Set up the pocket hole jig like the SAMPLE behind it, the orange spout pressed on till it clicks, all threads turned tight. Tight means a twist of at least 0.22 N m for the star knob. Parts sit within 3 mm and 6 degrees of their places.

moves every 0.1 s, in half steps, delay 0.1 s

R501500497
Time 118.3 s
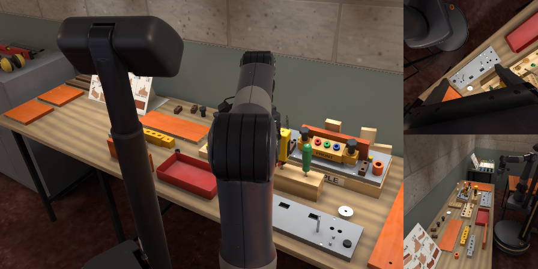C533 R519644443500600500448500586110e502579360

B500502501
B501508504
B502517507
R499500503 B503525510
B504532514
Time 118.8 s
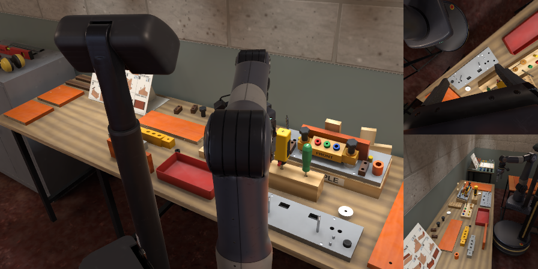C533 R515644450500600500446500584110e499579367

B505539517
B505547520
B505553523
B506557525
B507562527
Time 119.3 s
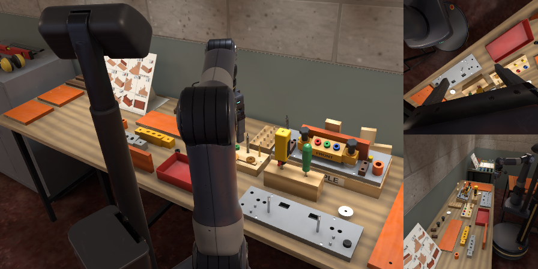C533 R495644475500600500440500580110e486579391

B507566528
B507567528
B507568529
B507569530
B507569530
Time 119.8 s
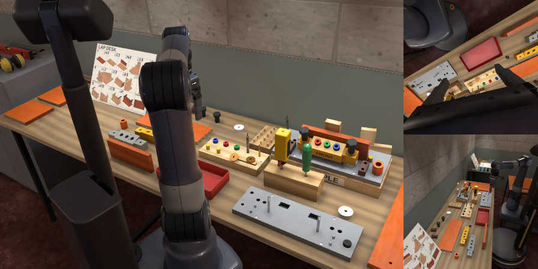C533 R464644509500600500431500573110e464579424

B507568529
B507566529
B506561526
B506558525
B506552523
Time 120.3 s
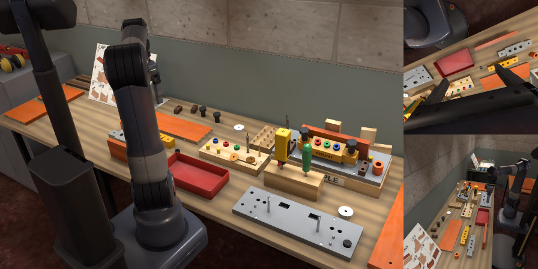C533 R431644537500600500424500565110e441579452

B505546520
B504539517
B504532514
B503525511
B502517507
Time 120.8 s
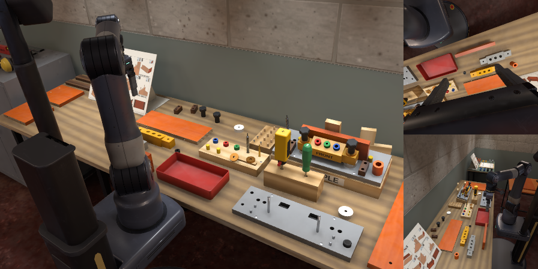C533 R411644551500600500420500560110e426579468

B501509504
hold
hold
hold
hold
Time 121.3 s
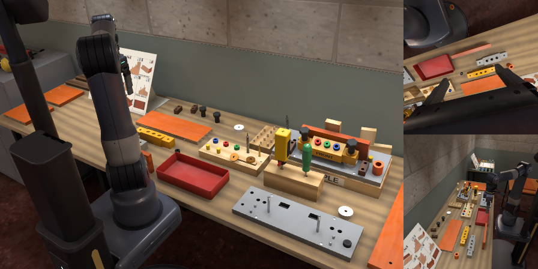C533 R409644552500600500420500560110e424579469

R520512499500508500460
R541526497500520500460
R562540498500536500460
R578550499500550500460
R583554501500558500460
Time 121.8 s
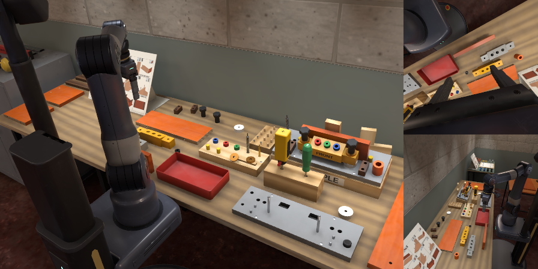C533 R421652552500600499438500578080e424579469

R580552500500560500460
R575548498502562499460
R569544499502562499465
R566544498499562498500
R564544499499562498500
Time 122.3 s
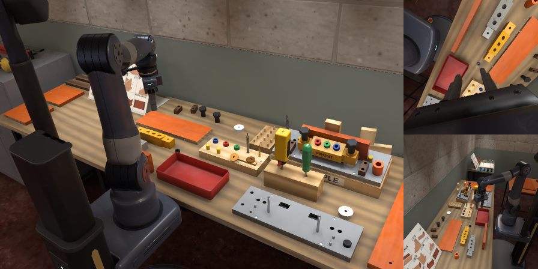C533 R441666552499600499492501600035e425580474

R564542499502562499500
R566542498502564499500
R564542499499562498500
R567544500499562498500
R570548501502562499500
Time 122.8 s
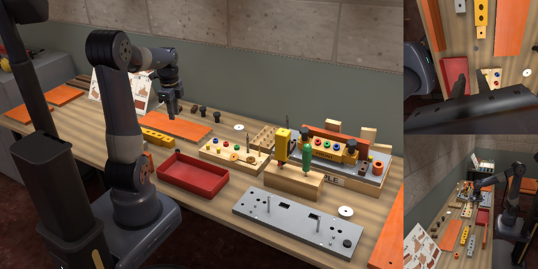C533 R459678552500600499549501587027e429581482

R573550499502562499500
R578552499500562500500
R580556500500558500500
R571552498499546498500
R555542497499532498500
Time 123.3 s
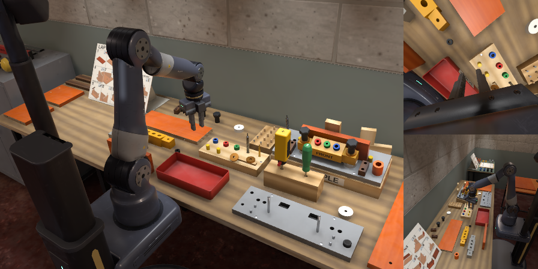C533 R478692551499600500586501552027e438584492

R533530499501518497500
R513522500502508499500
R504512498
hold
hold
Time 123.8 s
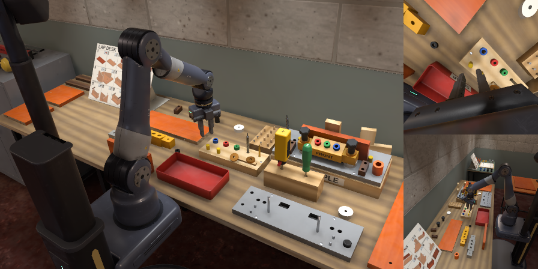C533 R484698551500600500591500541027e445586498

hold
hold
hold
R499498498
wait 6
R500520500
R501542502
R499556503
